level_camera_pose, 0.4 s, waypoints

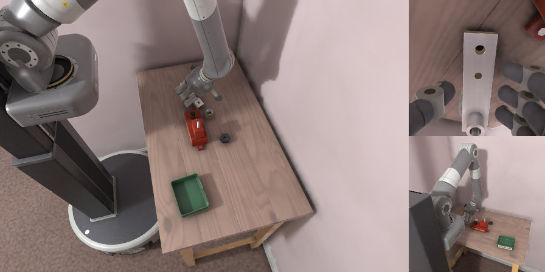R -56 746 718, -37 86 35, -71 -1 -71, 50, tips 0 -38 176, 30 35 178, 0 35 178, -30 35 178. Camera 798, 0 83 55, 100 0 0
R486687430463586535429499429050t500500500i500500500m500500500r500500500

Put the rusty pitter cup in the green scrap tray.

R494673416477594527418496443049
